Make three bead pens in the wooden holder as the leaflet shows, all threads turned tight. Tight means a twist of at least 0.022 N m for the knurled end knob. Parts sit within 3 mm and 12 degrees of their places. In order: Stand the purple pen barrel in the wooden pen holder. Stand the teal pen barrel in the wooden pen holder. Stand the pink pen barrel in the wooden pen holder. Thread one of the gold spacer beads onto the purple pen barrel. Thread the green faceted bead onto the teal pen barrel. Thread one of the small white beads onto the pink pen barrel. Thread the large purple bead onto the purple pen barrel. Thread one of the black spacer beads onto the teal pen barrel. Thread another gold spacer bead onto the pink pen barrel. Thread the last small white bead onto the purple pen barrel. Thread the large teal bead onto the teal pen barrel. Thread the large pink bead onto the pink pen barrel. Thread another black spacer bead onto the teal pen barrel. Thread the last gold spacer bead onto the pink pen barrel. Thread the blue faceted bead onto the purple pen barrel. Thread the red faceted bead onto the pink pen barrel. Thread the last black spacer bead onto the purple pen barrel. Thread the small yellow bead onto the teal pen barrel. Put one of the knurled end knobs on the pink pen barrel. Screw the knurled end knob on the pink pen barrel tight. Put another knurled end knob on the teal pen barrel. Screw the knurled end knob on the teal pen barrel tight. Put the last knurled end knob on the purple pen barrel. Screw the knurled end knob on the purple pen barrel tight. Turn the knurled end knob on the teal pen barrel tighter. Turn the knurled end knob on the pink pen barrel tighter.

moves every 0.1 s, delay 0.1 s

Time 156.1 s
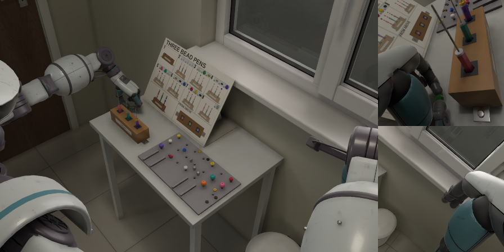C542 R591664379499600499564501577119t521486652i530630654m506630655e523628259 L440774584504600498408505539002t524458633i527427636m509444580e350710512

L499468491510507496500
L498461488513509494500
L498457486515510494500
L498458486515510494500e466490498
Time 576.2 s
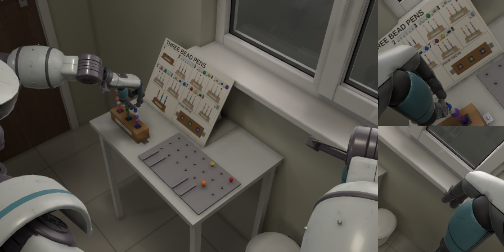C542 R591664379499600499564501577119t521486652i530630654m506630655e523628259 L452735543509599508420512441000t519454653i526428655m509445588e311675516

Lt500502500i501498500
Lt500505500i502495500
hold
Lt501503500i500496500
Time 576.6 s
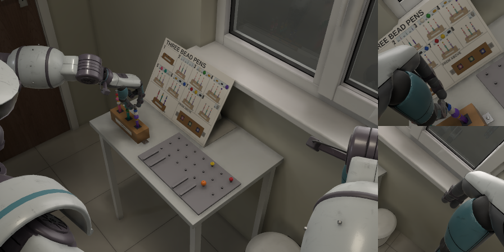C542 R591664379499600499564501577119t521486652i530630654m506630655e523628259 L452735543509599508420512441000t517456653i527426654m509445588e311675516

Lt503502500i497498500
Lt504501500i496499500
Lt504500500i497500500
Lt503497500i499503500
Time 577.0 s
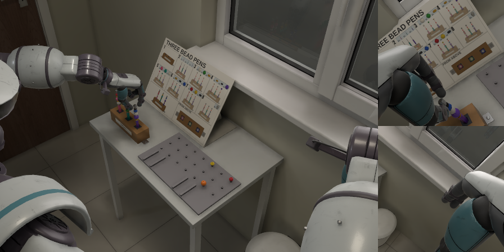C542 R591664379499600499564501577119t521486652i530630654m506630655e523628259 L452735543509599508420512441005t520459652i525423654m509445588e311675516

Lt502491499i501509499
Lt501487498i501513498
Lt499489498i502511498
hold
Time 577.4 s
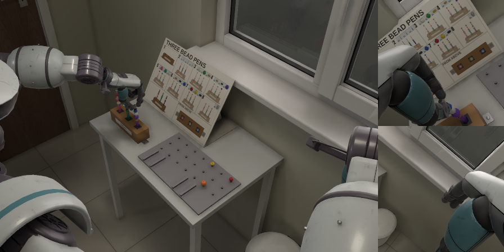C542 R591664379499600499564501577119t521486652i530630654m506630655e523628259 L452735543509599508420512441000t523455653i524427655m509445588e311675516

hold
Lt500491497
hold
hold
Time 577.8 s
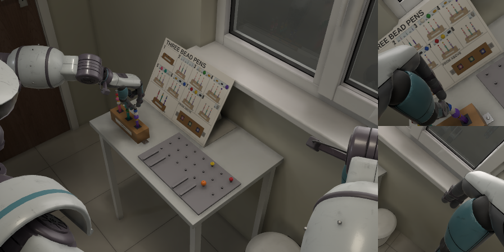C542 R591664379499600499564501577119t521486652i530630654m506630655e523628259 L452734543509599508420512441000t520455653i525428655m509445588e311675516

hold
hold
Lt500491498
Lt502492498i500508497
